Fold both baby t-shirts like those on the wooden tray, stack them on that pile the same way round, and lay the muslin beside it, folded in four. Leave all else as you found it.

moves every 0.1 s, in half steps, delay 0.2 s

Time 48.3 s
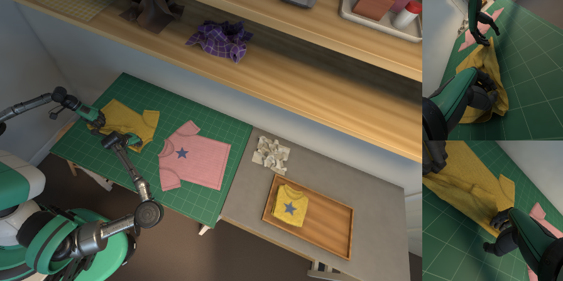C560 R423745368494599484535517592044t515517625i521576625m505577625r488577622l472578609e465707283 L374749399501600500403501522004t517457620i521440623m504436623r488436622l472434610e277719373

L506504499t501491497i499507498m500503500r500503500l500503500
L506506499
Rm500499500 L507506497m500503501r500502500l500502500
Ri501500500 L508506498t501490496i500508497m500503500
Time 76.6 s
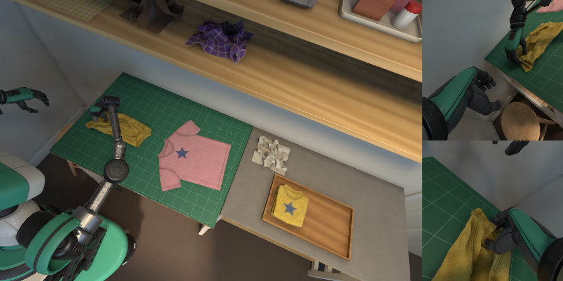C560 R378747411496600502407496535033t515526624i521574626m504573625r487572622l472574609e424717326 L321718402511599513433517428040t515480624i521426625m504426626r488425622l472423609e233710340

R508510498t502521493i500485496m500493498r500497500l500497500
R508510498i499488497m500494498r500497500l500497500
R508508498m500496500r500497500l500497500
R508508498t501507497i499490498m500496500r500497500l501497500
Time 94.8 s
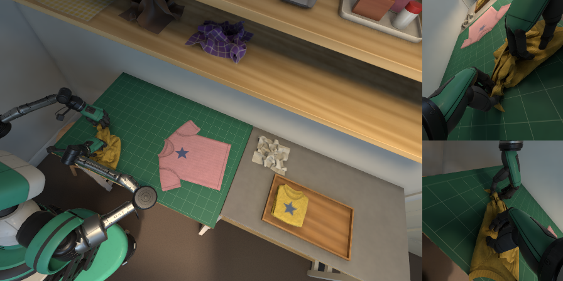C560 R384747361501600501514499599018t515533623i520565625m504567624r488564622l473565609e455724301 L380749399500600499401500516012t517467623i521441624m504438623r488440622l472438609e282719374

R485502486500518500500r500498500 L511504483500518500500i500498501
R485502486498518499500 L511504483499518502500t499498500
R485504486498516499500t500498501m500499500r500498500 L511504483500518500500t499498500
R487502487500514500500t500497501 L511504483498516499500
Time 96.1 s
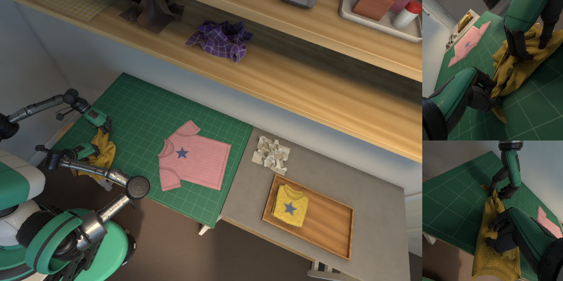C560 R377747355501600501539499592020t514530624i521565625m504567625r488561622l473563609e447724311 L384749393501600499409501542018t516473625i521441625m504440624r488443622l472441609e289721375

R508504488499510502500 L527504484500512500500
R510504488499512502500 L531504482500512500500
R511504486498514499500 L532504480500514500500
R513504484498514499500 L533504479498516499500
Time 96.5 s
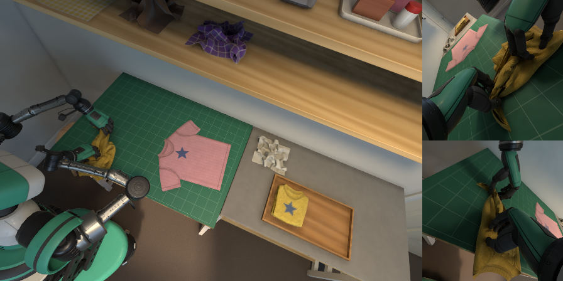C560 R378747353501600501545499590020t515530624i521565625m504567625r488561622l473563609e447724311 L387749390500600500412500548021t517476626i521441624m504439624r488443622l472442609e292721375

R513504484498514499500 L535504475498516499500
R514504485499514502500 L535504475500514500500
R514504485499514502500 L535504475501514498500
R513504484498512499500 L533504479499514497500
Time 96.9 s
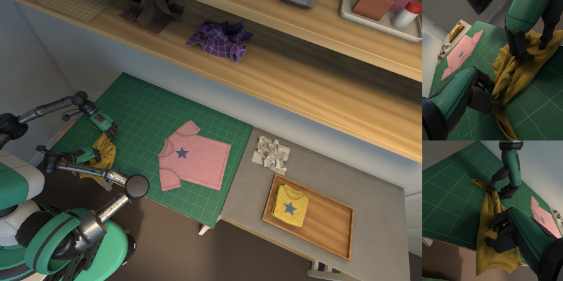C560 R380747351501600501554498584020t515531624i521565625m504566625r488561622l473563609e448719311 L392748386500600499417500556028t518482626i521442624m504437625r488443622l472442609e299720375

R510504488498510499500 L529504481498512499500
R508504491497508501500 L523504484498510499500
hold
hold
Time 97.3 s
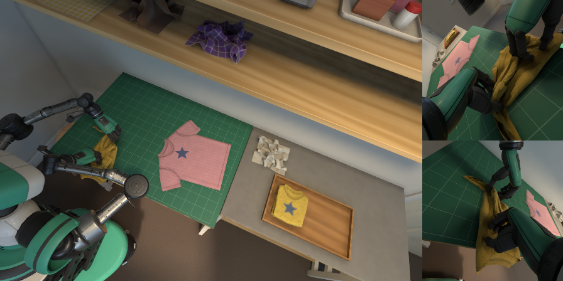C560 R382747348501600501561498579020t516531624i521565625m504566625r488561622l473563609e449713310 L397748383499600500422499563033t519486626i521439625m504437625r488443622l472442609e305720375

hold
Re502488497
hold
hold
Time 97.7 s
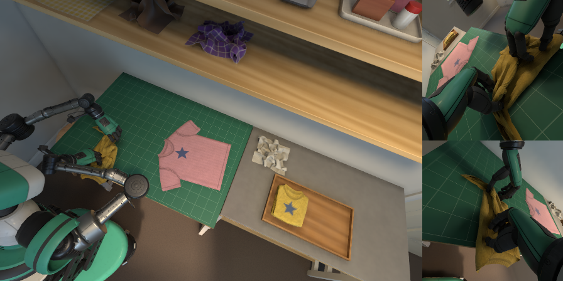C560 R382747348501600501562499579020t516531624i521565625m504566625r488561622l473563609e449712309 L398748382499600500423500564033t519485626i521439625m504437625r488443622l472442609e306720375

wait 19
R503494499i499500500r500501500l500501500 L507494497499500497500i500499500r500499500l500499500
R503484499t499496500i499502500m500501500r500504500l500504500e502478497 L507480497499498497500t496487498i500498500m500499500r500496500l500495500
R504474501499498502500t499491500i500507500m500506500r500510500l500510500e505468492 L506472499501496496500t496495498i500492500m500493500r500491500l500489500
R502470501500496500500t500496500i500503500m500502500r500507500l500508500e504466491 L501468498499496497500t498498499i500495500m500497500r500491500l500492500
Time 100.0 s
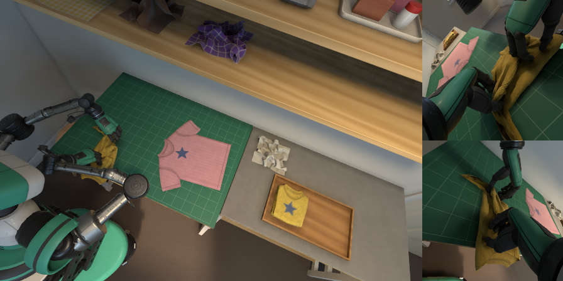C560 R382747348501600500562499579021t516530624i521565625m504566625r488561622l473563609e449710309 L398748382499600499423500564028t519481626i521439625m504437625r488443622l472441609e306720375

R502472504500494500500t500493500i500507500m500507500r500510500l500510500e505470489 L496472499499494497500t499505500i500492501m500493501r500490500l500490500
R504472505500492500500t500497500i500503500m500502500r500505500l500505500e508468484 L494474498499490497500t500502500i500497500m500498500r500494500l500495500
R513474506501488498500t500492500i500508500m500508500r500509499l500508500e517468473 L492480497498486499500t500507500i500493500m500493500r500491500l500491500
R520472506504484498500t500497500i500502500m500502500r500502499l500502500e522466462 L489476498498482499500t500501500i500499500m500499500r500498500l500498500
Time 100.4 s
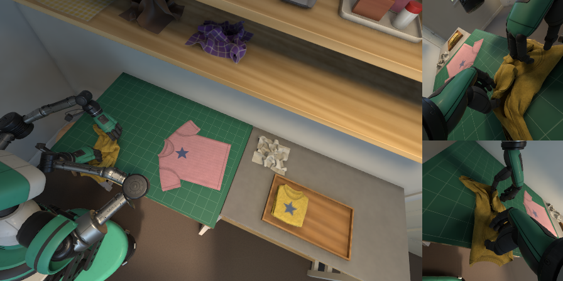C560 R383741348501600500560500580032t515523624i521570625m504570625r488570622l473573610e450704307 L399741382501600499421501561027t515474624i521432625m504432625r488433622l472431609e306717375

R529474507505480496500t500493500i500506500m500507500r500506500l500506500e530468450 L484478495498476499500t500506500i500494500m500494500r500494500l501494500
R533474507507478497500t500498500i500502500m500502500r500502500l500502500e536476440 L478478493498472496500t500502500i500498500m500498500r500499500l501499500
R541474507507476497500t500493500i500507500m500507500r500507500l500507500e540492435 L474482493498470496500t500508500i500493500m500493500r500493500l500493500
R545476508507474497500t500498500i500502500m500502500r500502500l500502500e542508432 L473484494498468496500t500502500i500499500m500499500r500499500l500499500
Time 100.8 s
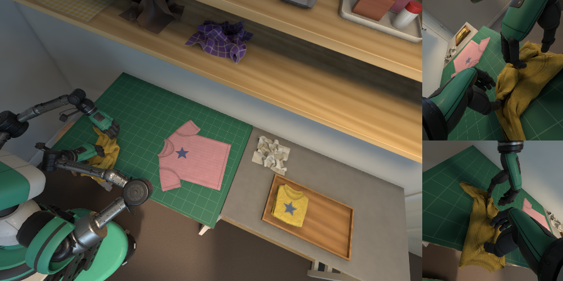C560 R387735350502600502550497586044t515517624i521576625m504577625r488577621l473579610e454697300 L396737381503600499413503550037t515479624i521427625m504427625r488426622l472424609e300716375

R545482508509476497500t500493500i500507500m500506500r500507500l500506500 L470486495497468498500t500506500i500494500m500494500r500494500l500494500
R543484507509478497500t500498500i500502500m500501500r500502500l500501500 L467484495496466495500t500502500i500498500m500498500r500498500l500499500
R542488506507480497500t500493500i500507500m500507500r500507500l500503500 L464486496496466495500t500507500i500493500m500493500r500493500l500494500
R542488506506480499500t500498500i500501500m500502500r500501500 L464486500499468494500t500502500i500499500m500499500r500498500l500499500
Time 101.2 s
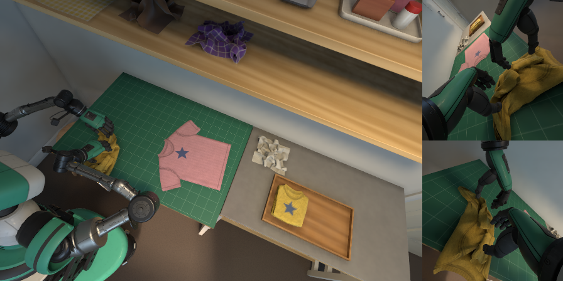C560 R396730352504600508534491594055t515512624i521582625m504582625r488583622l473585610e462697286 L391733380506600499404506528047t515484624i521422625m504422625r488422622l472419610e289715375

R543488507507482500500t500493500i500506500m500507500r500506500l500505498 L465486503499470494500t500506500i500494500m500494500r500494500l500494499
R544490505507484500500t500498500i500501500m500501500r500501500l500502499 L463488505499472494500t500502500i500498500m500498500r500498500l500498500
R543490504508484498500t500494500i500506500m500506500r500506500l500506498 L460490507500474493500t500507500i500493500m500493500r500493500l501496500
R543492504508484498500t500499500i500501500m500501500r500501500l499504499 L456492509500474493500t500502500i500498500m500498500r500498500l500498500
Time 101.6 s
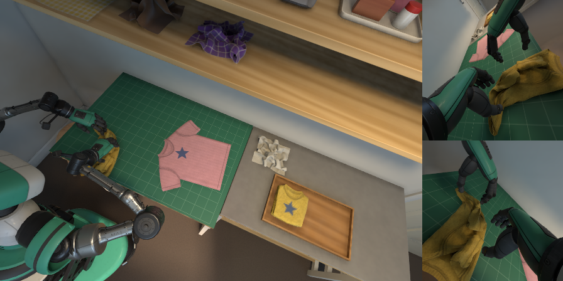C560 R405728353503599514519486597065t515507624i521587625m504587625r488588622l473589609e467702273 L383730380511599499401511504057t515489624i521417626m504417625r488416622l472415609e277715373

R541494503506486499500t500493500i500507500m500507500r500507500l499507497 L453492510500476493500t500507500i500494500m500493500r500494500l500495498
R540494505504488501500t500498500i500502500m500501500r500502500l499503499 L453492510501478491500t500503500i500498500m500498500r500498500l500497499
R538496503506488502500t501493500i500507500m500506500r500507500l499506497 L452492512501480491500t500508500i500493500m500493500r500493500l500493497
R535496501506490502500t501498500i500502500m500502500r500502500l499504498 L454494513501480491500t500503500i500497500m500497500r500497500l500497499
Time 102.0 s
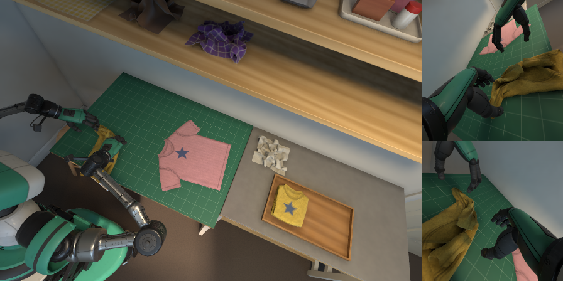C560 R414726354502598519508481598075t514502624i521592625m504592625r488592622l473592608e470706262 L375728382516599502402516486068t515494624i521412626m504412625r488411622l472410609e266715369

R533496500506490499500t500493500i500507500m500507500r500507500l500507497 L456494512503482492500t500507500i500493500m500492500r500493500l500495498
R531498501504492501500t500498500i500501500m500503500r500502500l500504498 L459498512502484494500t500503500i500497500m500497500r500497500l500496498
R528500501504494501500t500494499i500503500m500507500r500507500l500507497 L462498511502486494500t501508500i500492500m500492500r500492500l500493497
R525500502503494499500t500494499i500506499m500507500r500507500l499507496 L467498510501488496500t501507499i500493499m500493500r500493500l500494497
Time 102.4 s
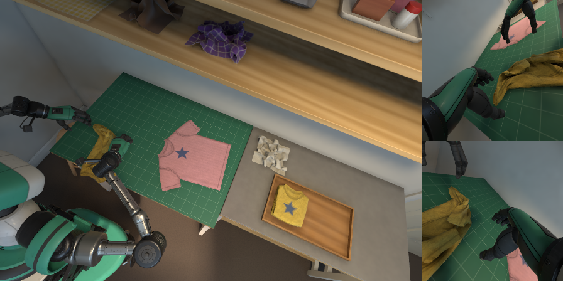C560 R422725355500597523500477597087t515496624i521598625m504597625r487598622l473595607e470708253 L365726385522597506407523472081t514501625i521405626m504405626r488405622l473405607e254715362

R516500501i500506499 L481498507501492498500l499494497
Ri500504499 L493500503t500502500
L500500500500500500500
hold
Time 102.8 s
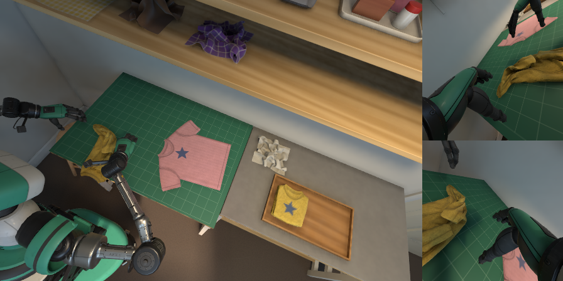C560 R426725355500597525496475597096t515488623i521605624m503605626r487607622l473601604e470709249 L359726387525596509411527464096t515510624i521397625m504397626r487396622l472398604e247715357

hold
hold
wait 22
B498499500
B490498500
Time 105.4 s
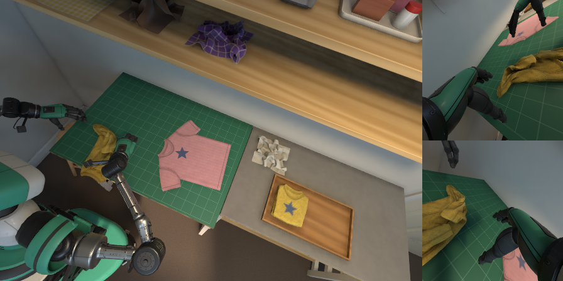C560 R427725355500597525496475597096t515488623i521606624m504606625r487607622l472602603e470709249 L359726387525596509411527464096t515510624i521396625m504396626r487396622l472397603e247715357

B479495501
B467492502
B456489502
B447487502
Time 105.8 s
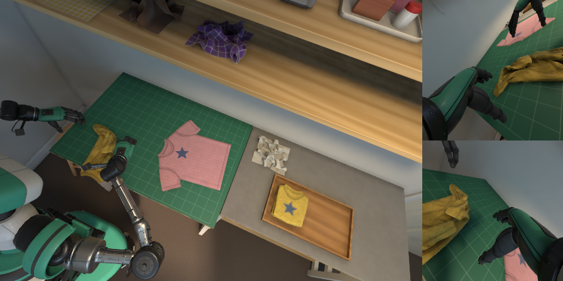C560 R425726350499597525496475597096t515488623i521606624m504606625r487607622l472602603e469710245 L357727382525596509411526464096t515510624i521396625m504396626r487396622l472397603e246715353

B441485503
B437484503
R499498497 B436484503
B436484503
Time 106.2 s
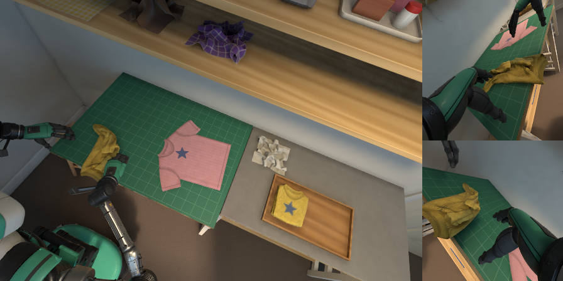C560 R421725327499597525495475597096t515488623i521606624m504606625r487607622l472603603e465709224 L352726358525596509411527463096t515510624i521396625m504396626r487396622l472397603e242715331

B439485503
B445486502
B453488502
B463491502
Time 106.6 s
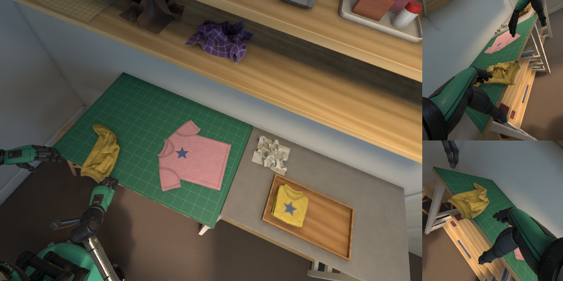C560 R415725301499597525494475597096t515488623i521606624m504606625r487607622l472603603e461709198 L347726331525596510411527463096t515510624i521396625m504396626r487396622l472397603e237715303

B474494501
R499502504500500500500 B486497500
R501502506
hold
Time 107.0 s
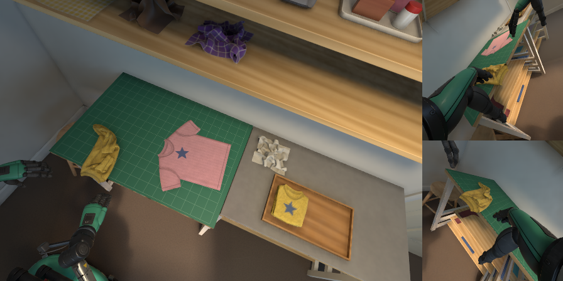C560 R413725286499597526494474596096t515488623i521606624m504606625r487607622l472603603e458709182 L344726317525596510411527462096t515510624i521396625m504396626r487396622l472397603e234715286

hold
hold
R499498497
hold
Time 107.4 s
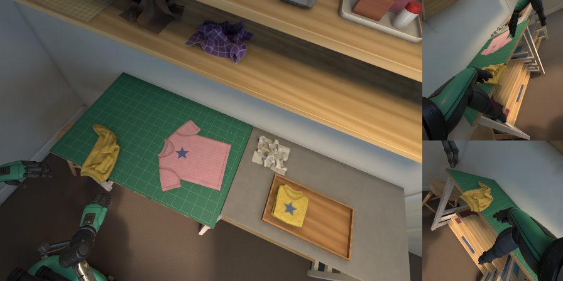C560 R413725287499597525494475597096t515488623i521606624m504606625r487607622l472603603e458710181 L344726317525596510411527462096t515510624i521396625m504396626r487396622l472397603e234715285

hold
hold
hold
hold
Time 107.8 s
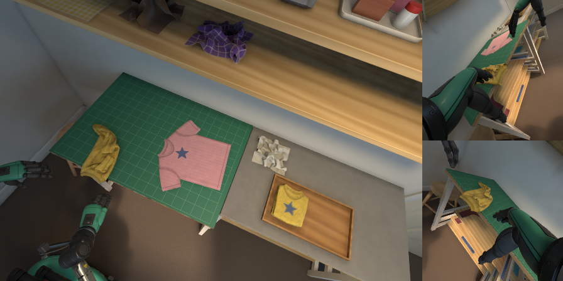C560 R413725287499597525494474597096t515488623i521606624m504606625r487607622l472603603e458710181 L344726317525596510411527462096t515510624i521396625m504396626r487396622l472397603e234715285

hold
L500500500
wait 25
R499502504504500501500t500505502i500495502m500497500r500496500l500497501 L502502501502498497500t500497501i500503501m500503500r500502499l500502501
R498506511509500501500t500507502i500493502m500495500r500495500l500496502 L504504505503496495500t500494502i500505502m500501500r500505499l500504502
R497508515509500501500i500494501 L506506506503496492500t500485503i500509502m500503500r500504500
R498508518512502500500t500505500i500495500m500495500r500496500l499499501 L505506508504496491500t500496500i500504500m500504500r500503500l500501501
R497510519513502502500m500495500r500496500 L506508509505494489500i500499499r500502500
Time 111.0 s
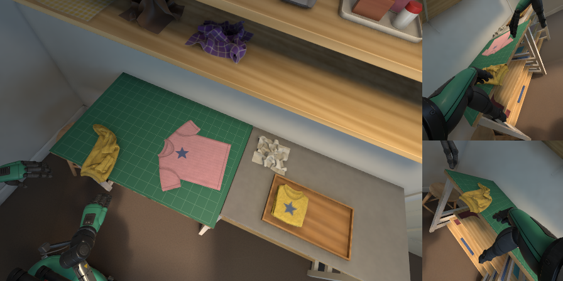C560 R413726288499596528494472596096t515491624i521602625m504603625r487604622l473599605e458710181 L345727318527596511412529461095t515507624i521398626m504398626r488399621l472399604e233715284

R497512519513500502500i500497500m500495500r500496500l500499500 L506508509507494490500t500503498i500494498m500504500r500504500l500501501
R496512521514500500500m500496500r500496500 L509510508507494490500t500500499i500494498m500504500l500503502
R496514521514502500500t500501499i500496500m500496500r500496500l500499501 L511510509505494489500t500497500i500498498m500504500r500504500l500504502
R493514522516502501500t500501500i500501500m501500500r500496500l500499501 L511512509506492487500i500500499m501500500r500501500l500502501
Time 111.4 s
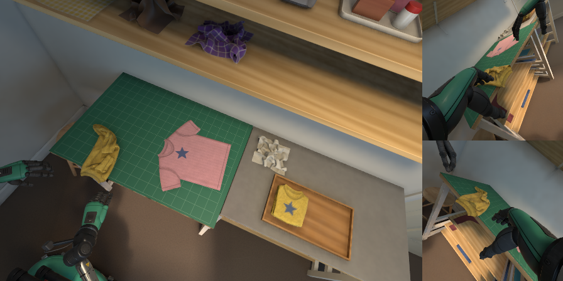C560 R412728292498593536495464593085t515497625i521596626m504597625r488599622l472597606e458711181 L346728319533593515416536459084t515502625i521406627m504402626r488402621l472401605e231716283

R492516523518500502500t500508501i500497500m500498500r500495500l500497502 L511512509509492487500t500491501i500498499m500502500r500501500l500501500
R492516523518500502500t500503500i500499500m500498500r500499500l500499501 L512514508509492487500t500499500i500497499r500503500l500502501
R492516523518502502500t500504500i500496500m500495500r500496500l500497501 L513516509509492487500t500497500i500503499m500505500r500505500
R491518525519502500500t500503500i500496500m500495500l500497501 L515518510509494487500i500508499m500505500l500504502
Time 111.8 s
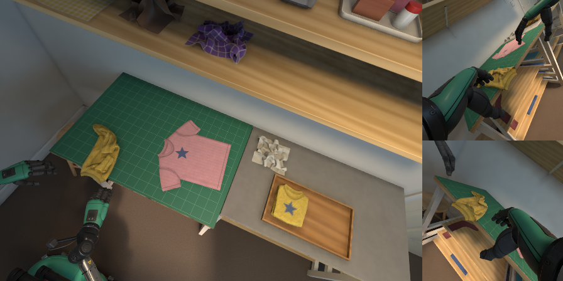C560 R411731298498588547496453588081t515499625i521595626m504595625r488594622l472595607e458713182 L349731322540589522422545457079t515498625i521405626m504404626r488405621l472405607e230718282

R488520526519500500500t500504500m500495500r500496500l500497501 L516518508510494485500t500498500i500509500m500505500r500504500
R486522525519500500500t500504500i500496500r500497500 L516518508510492485500t500498500i500504500m500504500l500503501
R486522525519500500500t500506500i500498500 L516520508510492485500t500496500i500502500m500501500
R485522523519500500500t500500499i500499500 L519520508510492485500t500486499i500506500m500503499
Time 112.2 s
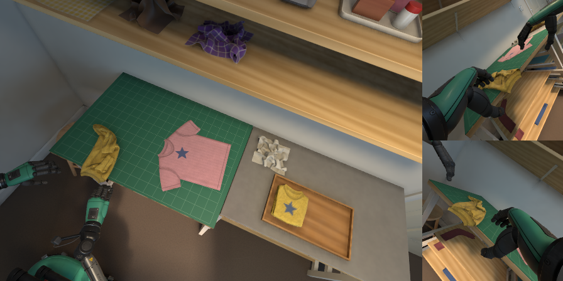C560 R409735304498581558497442581070t515504625i521590626m504589625r488590622l473589609e458716184 L352734324547583529429556457071t515496625i521410625m504410625r488410621l472409608e230721281

R483524522521500501500t500505500i500497500m500498500 L519522508511492483500t500501500i501500500m500501500
R479528522523500501500t500498500i500499500m500499500 L520526506514492483500t500503500i500499500
R476530522523500501500m500501500 L523530505514492483500
R473532523523500501500i500501500m500501500 L527534503515492481500
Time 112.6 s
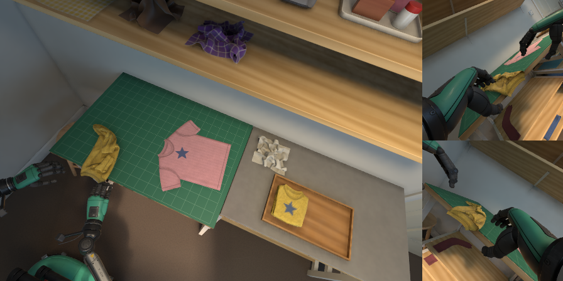C560 R406739309497573569497431573065t515508624i521587626m504587625r488588622l473588610e458721189 L356738326554575538439566457058t515487625i521415626m504413625r488412621l472410609e232727282

R471534522523500501500e489548531 L528536501516490479500e528572494
R471534519523500501500e485548531 L528538501518490480500e531578489
R473530520523500501500e483548530 L528534501516492482500
R477526521519500500500 L527530503514492485500
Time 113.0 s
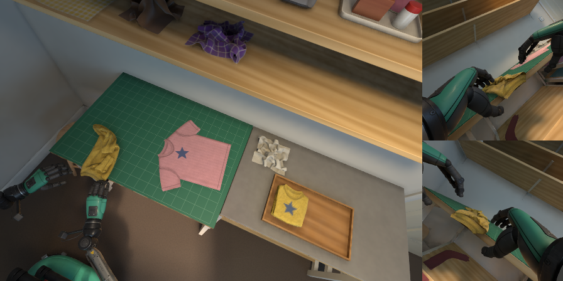C560 R400746314497560580498420560066t515506625i521587626m504587625r488588622l473588609e456731195 L362745327561562548451578461066t515493625i521412625m504413625r488412621l472410609e236740281

R482520520514500500500 L526526505510494488500
R487512520510500499500 L523518508508496491500
R493508522 L518510512506498494500
R501500527503500499500 L516502520
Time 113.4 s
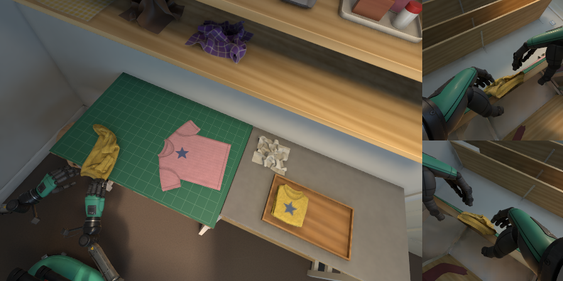C560 R395751319497549587498413549066t515506625i521587626m504587625r488588622l473588609e453740200 L368751328565550557462587467066t515493625i521412625m504413625r488412621l472410609e244755277

R507496533 L516498527
R510494535 L518492531
R512492534 L518492531
R510490525 L513490528
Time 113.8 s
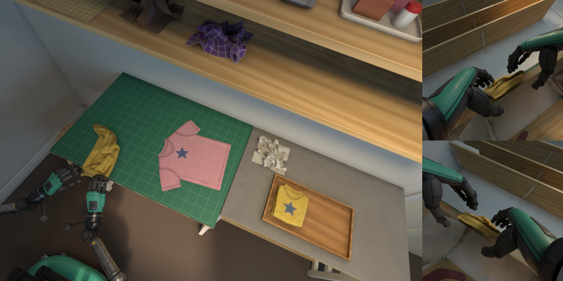C560 R395752325497547588498412547066t515506625i521587626m504587625r488588622l473588609e451743205 L372752332566547559465588469066t515493625i521412625m504413625r488412621l472410609e249759278

R507488519 L509490523
R504486512 L506486516
R503480509e503486509 L505484510
R503476507 L505480508
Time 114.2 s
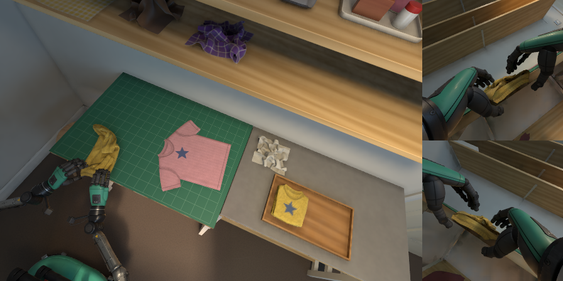C560 R397750331497547588498412547066t515506625i521587626m504587625r488588622l473588609e450743208 L375750338566547559465588469066t515493625i521412625m504413625r488412621l472410609e253759281

R504476505 L503478507
R502476501 L501476506
R500476500 L501478503
R500484500 L500486500
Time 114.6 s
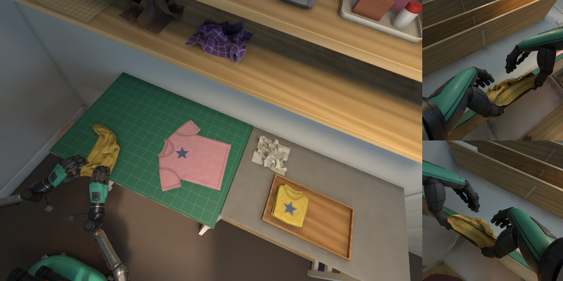C560 R398746333497547588498412547066t515506625i521587626m504587625r488588622l473588609e451740210 L376747340566547559465588469066t515493625i521412625m504413625r488412621l472410609e254757283

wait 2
L500498500
R500498500
R500492500 L500492500e499492504
R500486500499502502500t500502500i500498500m500498500r500498500l499500500 L500488500t500499500i500502500m500502500r500502500l500502500e498490506
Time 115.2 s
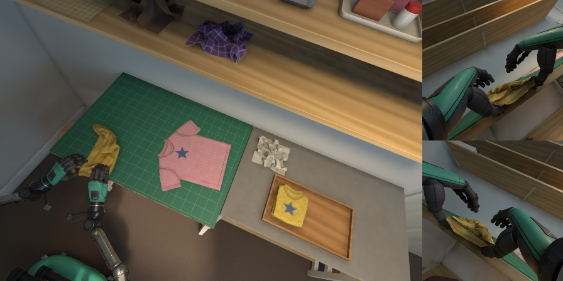C560 R398743333497547588498412547066t515506625i521587626m504587625r488588622l473588609e451739210 L376744340566547559465588469066t515493625i521412625m504413625r488412621l472410609e254755284

R500484500t500504500i500499500m500499500r500494500l499496500 L501486498t500498500m500501500r500506500l500506500e499490504
R500488500t500502500m500498500r500498500l499501500 L499490497t500493500i500504500m500502500e501494503
R500490500t500502500r500495500l500497499 L498490499501498498500t500497500m500503500r500502500l500501500e501496503
R500496500t500506500i500497500m500497500 L499494502m500502500r500503500l500503500e501498503
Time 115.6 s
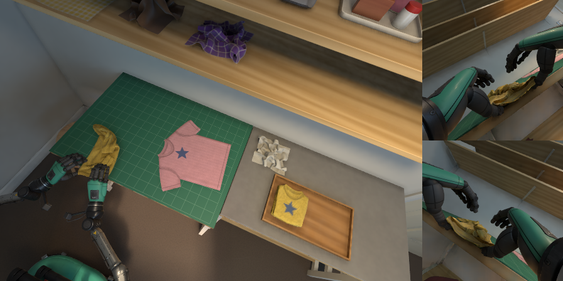C560 R398741333497547588499412547063t515508625i521586626m504586625r488586622l473586610e451738210 L376742340566547559465588469064t515493625i521414625m504414625r488414621l472413609e254754285

R501498503t500503500i500496500m500496500r500498500l500501499 L502496501500500500500t500494500i500504500m500504500r500505500l500504500e501498503
R502500504t500504500m500495500r500498500l499499499 L502498501t500497500i500504500m500504500r500503500l500503500
R503502507i500496500m500496500 L501500503t500501500i501500500m500501500
R505502508t500504500i500498500m500499500r500496500l500495500 L499500504t500497500i500503500m500502500r500504500l500504500
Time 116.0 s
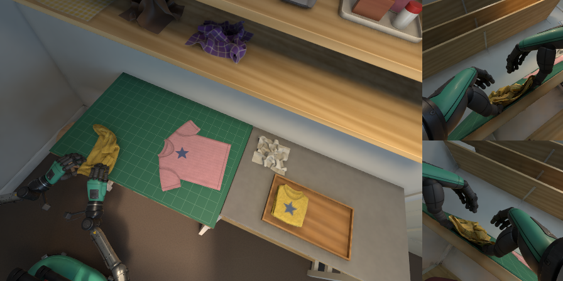C560 R398739333497547588499412547056t515512625i521584626m504584625r488581622l473583609e451737210 L376741341566547559465588469057t515489625i521417625m504417626r488419621l472418609e254753286

R505504510t500501500i500498500m500498500r500498500l500498500 L501500506t500499500m500503500r500502500l500502500
R504504512t500504500i500495500m500495500r500495500l500496500 L503500507i500501500m500501500r500503500l500503500
R505504515t500504500 L505502508t500493499i500504500m500503500r500503500l500503500
R504504512t500504500i500495500m500495500r500495500l500495500 L503504509t499495500i500505500m500505500r500505500l500504500
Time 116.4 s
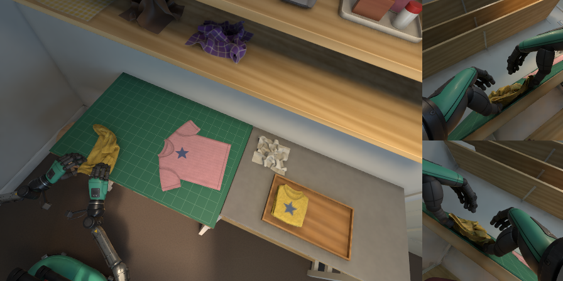C560 R399740335497547588499412547050t515515625i521580626m504580625r488578622l473580609e451738211 L376741341566547559465588469050t516485625i521421626m504420626r488423622l472421609e254753286

R505504508t500504500i500495500m500496500 L501504506t499495500
R502502501t500502500i500498500m500499500r500495500l500494500 L499504502t500496500i500506500m500505500r500504500l501504500
R499502497t500507499i500495499m500498499r500495500l500495500 L498504499t500496500i500505500m500506500
R501504496t500504500i500495500m500495500r500495500l500496500 L497504498t500496499i500502499m500502499r500504500l500505500
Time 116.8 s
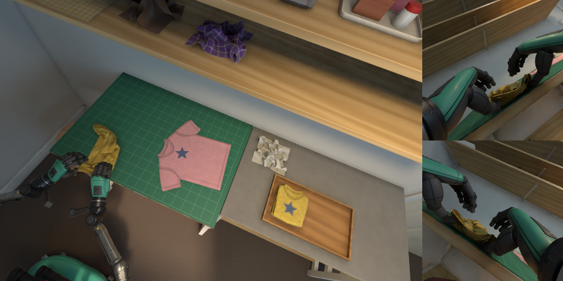C560 R400741338497547588499412547040t515519625i521574626m504574625r488573622l473575609e450739213 L377742343566547559465588469040t515480625i521425626m504425626r488427622l472425609e256754286

R501504496t500504500i500495500l500498500 L498504496t500499500i500502500m500502500r500502500l500502500
R501504496t499503500i500496500m500496500r500496500l500496500 L498504496t500496500i500505500m500505500r500505500l500505500
R499504497t499504500i500496500m500495500 L498504499i500504500m500504500
R499504497t500504500i500495500m500495500r500495500l500495500 L498504499t500495500i500505500m500505500r500505500l500505500
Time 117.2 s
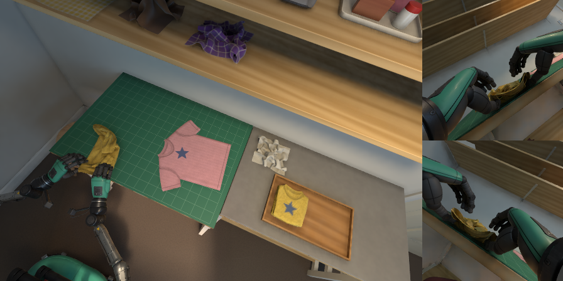C560 R400742337497547588499412547030t516524624i521569626m504570625r488568622l473570609e450739212 L377743343566547559465588469032t515476624i521430625m504429625r488431622l472430609e255754285

R499504497t500504500i500495500m500495500 L497504498t500495500i500505500m500505500r500504500
R501504496t500504500i500495500m500495500r500495500l500495500 L498504496t500495500m500505500r500505500l500505500
R501504496t500504500i500496500m500495500 L497504498t500496500i500505500m500505500
R499504497t500504500i500495500m500495500r500495500l500495500 L498504499t500496500i500505500m500505500r500505500l500505500
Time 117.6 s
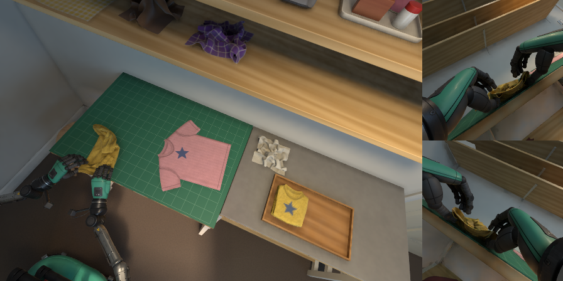C560 R400743336497547588499412547020t515528624i521563625m504564625r488563622l473565609e450740212 L376744342566547559465588469021t515471624i521436625m504435625r488437622l472434609e255755285

R499504497t500504500m500496500 L498504499t500496500i500505500m500505500
R499504497t500505500 L499506497t500499500i500501500m500501500r500504500l500504500
Rt500504499i500498499r500495500l500495500 Lt500493498i500504499m500502499r500505500l500505500
Rt501509497i500494498m500497499r500494500l500494500 Lt501488496i500506498m500503499r500505500l500505500
